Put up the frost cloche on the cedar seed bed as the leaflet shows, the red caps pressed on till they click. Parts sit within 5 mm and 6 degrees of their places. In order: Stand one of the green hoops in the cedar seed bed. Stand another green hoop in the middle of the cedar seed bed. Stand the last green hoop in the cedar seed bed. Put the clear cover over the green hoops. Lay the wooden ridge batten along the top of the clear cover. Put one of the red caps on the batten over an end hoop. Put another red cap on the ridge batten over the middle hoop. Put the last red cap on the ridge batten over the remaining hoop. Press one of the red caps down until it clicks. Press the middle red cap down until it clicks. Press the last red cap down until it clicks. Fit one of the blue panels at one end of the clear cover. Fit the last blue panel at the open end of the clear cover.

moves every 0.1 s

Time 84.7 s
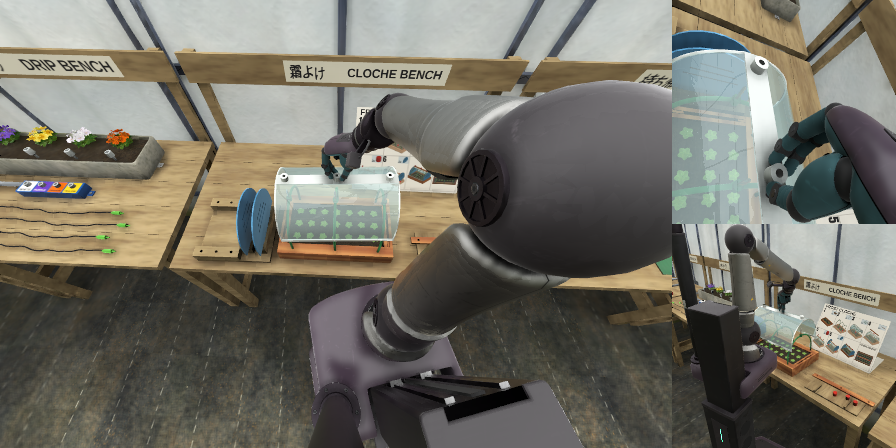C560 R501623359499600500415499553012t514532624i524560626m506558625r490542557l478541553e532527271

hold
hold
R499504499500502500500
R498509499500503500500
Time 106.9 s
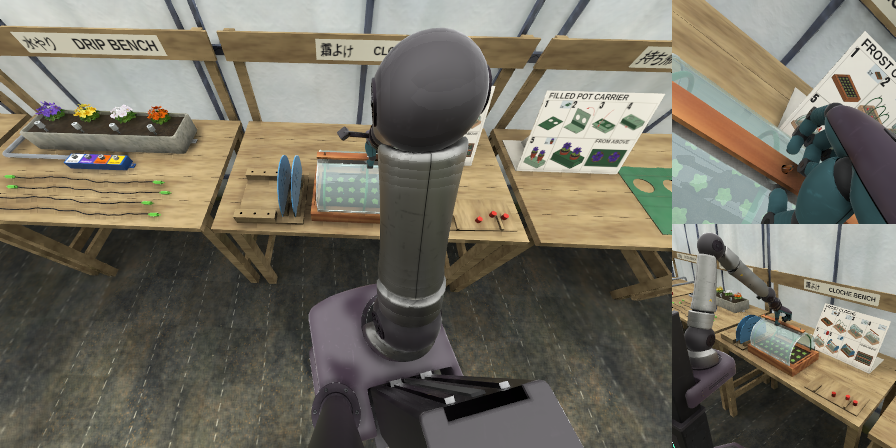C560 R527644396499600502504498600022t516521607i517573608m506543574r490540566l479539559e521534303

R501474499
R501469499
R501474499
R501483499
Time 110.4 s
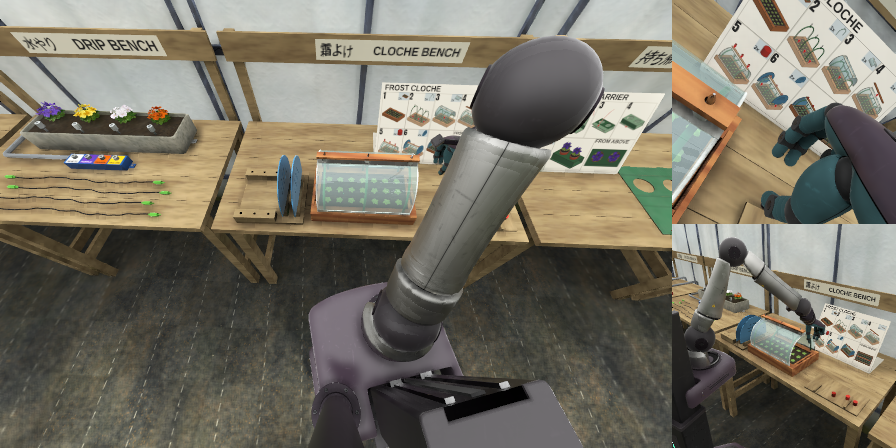C560 R587647390499600501504499600031t515523624i524570625m506569625r490540566l479539559e550538308

R560533476t501510498i500495499m500496498r500500499l500500499
R559535475t500499500i500501500m500502500r500500501l500500501e542521510
R557537474
R555538474
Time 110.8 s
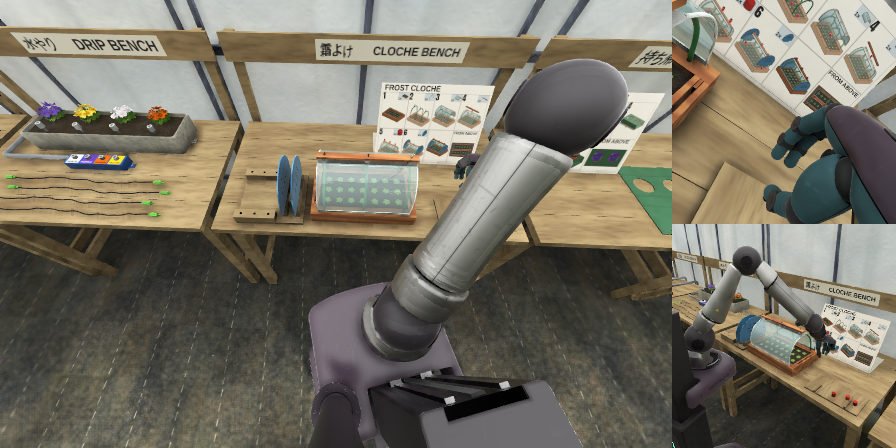C560 R606658382500600500504500600026t515527624i524568625m506568625r490540566l478539560e564545311

R553541473
R551542472500501500500
R548543473
R543541475
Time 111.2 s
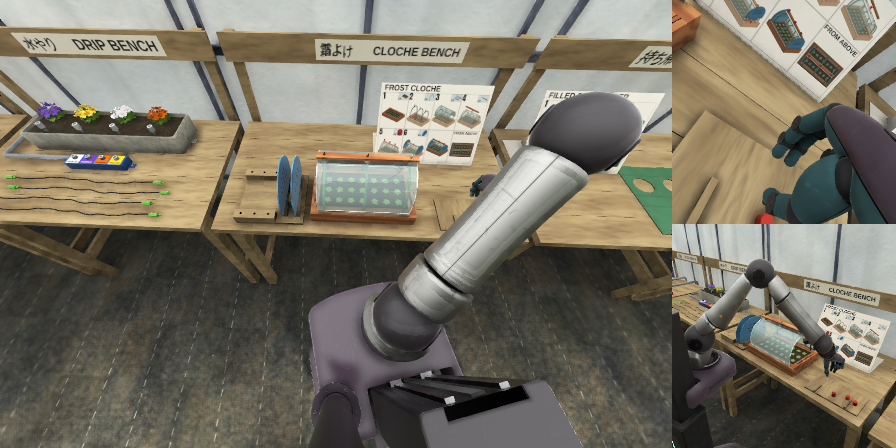C560 R623672374499600500504500600029t515525624i524569625m506569625r490540567l478539560e578554312

R533535480
R522527486
R512516492
hold
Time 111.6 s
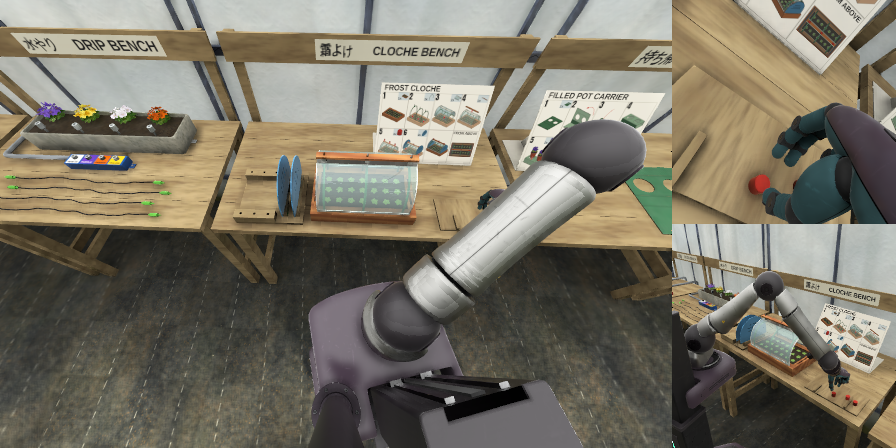C560 R632682369499600500505500600029t515525624i524569625m506569625r490540567l478539560e587562312

R501502498
hold
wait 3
R498499499
hold
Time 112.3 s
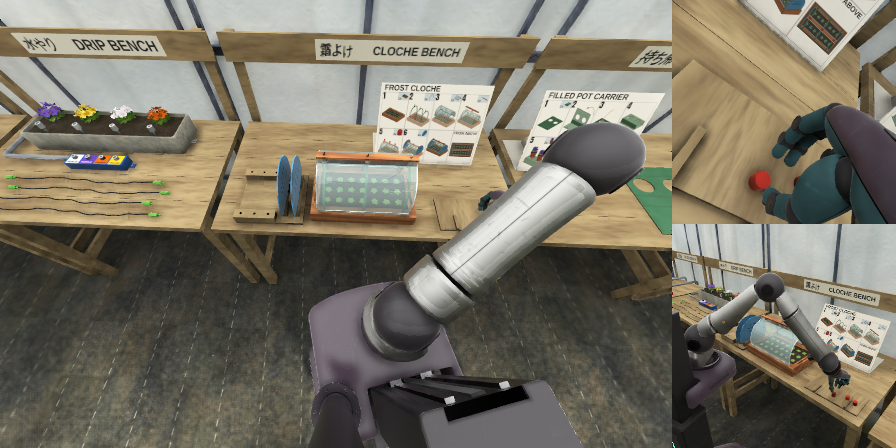C560 R633683368499600500505500600029t515525624i524569625m506569625r490540567l478539560e588563312

R498498499
hold
hold
hold
R499509499
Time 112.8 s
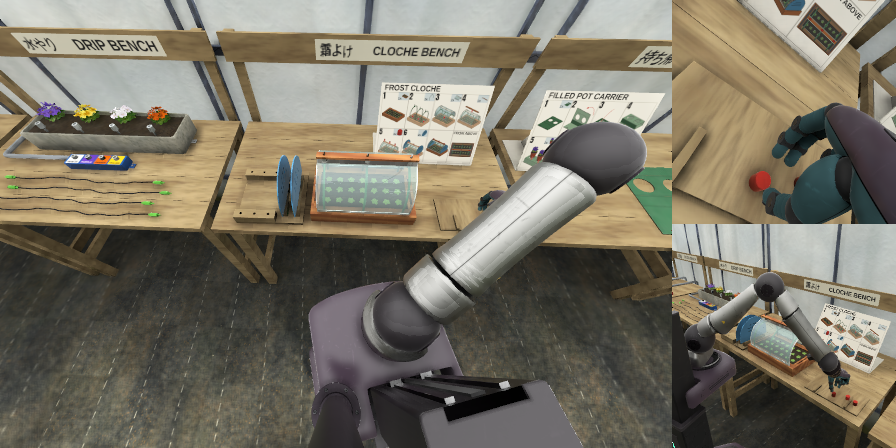C560 R633683368499600500505500600029t515525624i524569625m506569625r490540567l478539560e588563311

R500518499i500501500
R500524499t500504500i500499500m500498500r500500498l501500499
R500523499t500499500i500501500m500501500r499500500l501500500
R499515499t500503500i500498500m500498500r500500499l500500499
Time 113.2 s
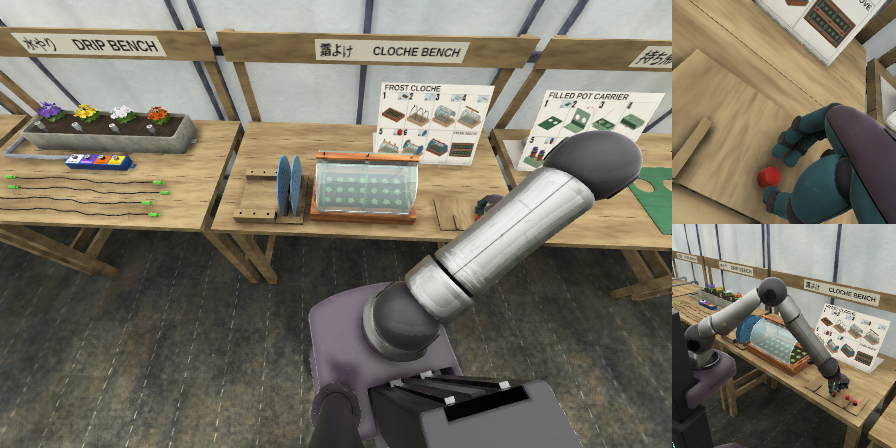C560 R633689368499600500505500600027t515527624i524569625m506568625r490540566l479539559e591567312

R499508499t500499500i500501500m500501500r500500501l500500501
Rt500504500i500499500m500498500r500500499l500500499
Ri500497500m500496500r500500501l501500500
hold
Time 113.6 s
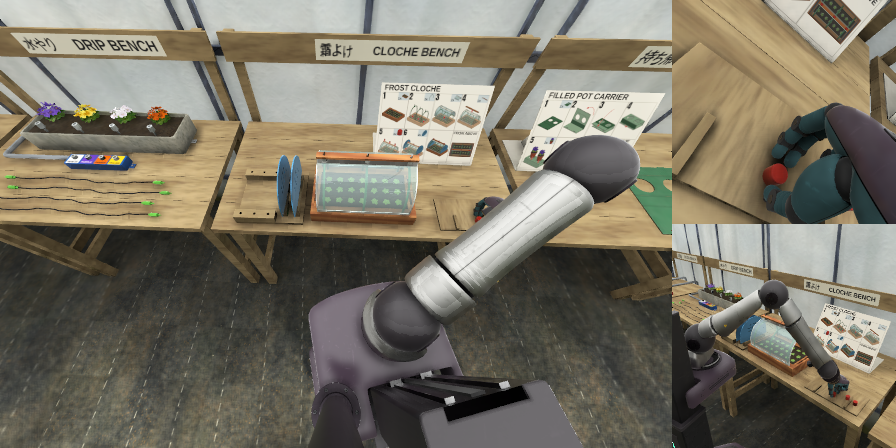C560 R633691368499600500505500600024t515528624i524568625m506567625r490540566l479539559e592568312

Rt500503500i500496500m500495500
Rt500503500i500496500m500495500
Ri500496500m500495500
Rt500503500i500496500m500495500
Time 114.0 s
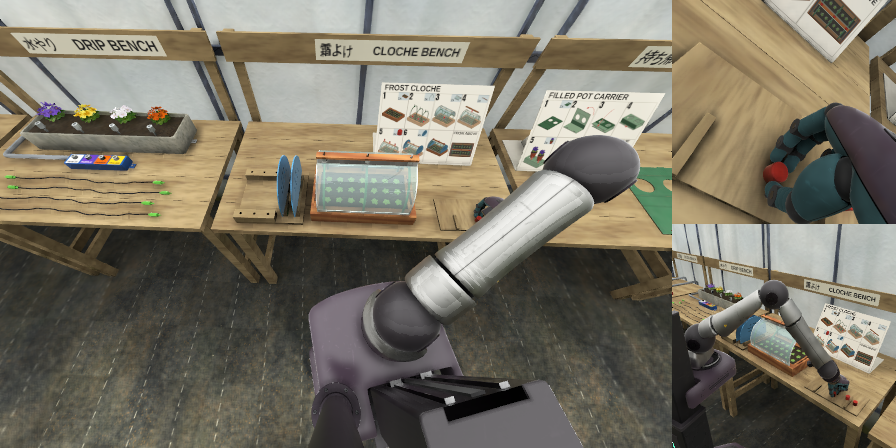C560 R633691368499600500505500600016t515531624i524563625m506561625r490540567l479539559e592568312

Rt500498500i500496500m501500500
Ri500496500m500501500
Rt500504499i499500500m500498499r500500499
Rt501510498i499499499m499495498r500500497l500500498
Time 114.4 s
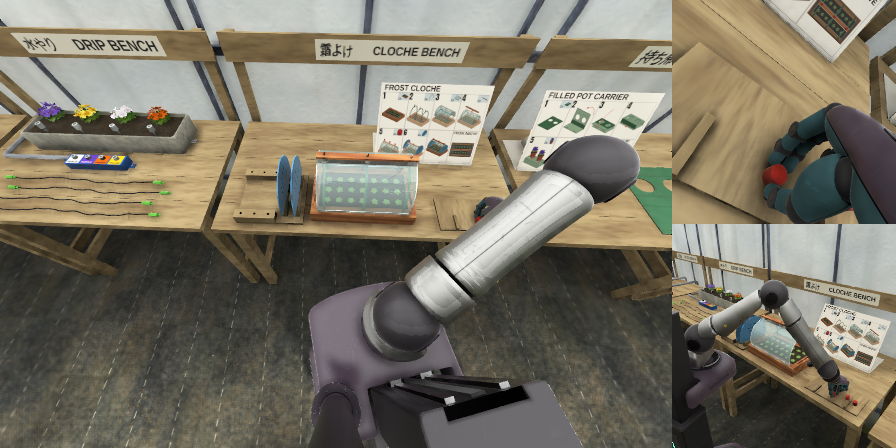C560 R633691368499600500505500600016t515529624i524560625m506561625r490540566l479539559e592568312

Rt501507499i500501500m500497499
Rt500504499i500499499r500500497l500500497
Rt500504499i500498499m500497499r500500497
Rt500505499i499497499l500500498
